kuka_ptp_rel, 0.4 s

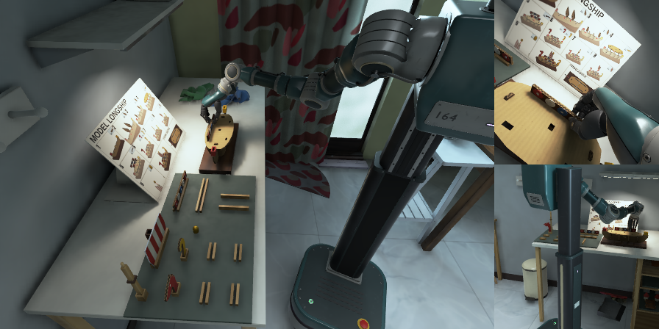R joints -45 20 95 67 67 -63 -36, -132 -704 112, 6 4 -100, 45 -89 -1, 1, tips 17 42 123, 22 59 124, 5 57 121, -12 67 121, -28 69 109. Torso joints 796. Base. Camera 653 -196 695, -68 -30 -67, -41 91 1

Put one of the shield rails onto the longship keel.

PTP_REL {A1 -0.18, A2 -0.15, A3 0.07, A4 0.55, A5 -0.02, A6 -0.23, A7 0.39}
GRIP(4.3)
SET_thumb({thumb_x -0.7, thumb_y -17.2, thumb_z 6.9})
SET_index({index_x 1.0, index_y 11.3, index_z 3.7})
SET_middle({middle_x 0.3, middle_y 8.6, middle_z 3.0})
SET_ring({ring_x 0.0, ring_y 1.9, ring_z -0.1})
SET_little({little_x -0.1, little_y 1.8, little_z -0.1})
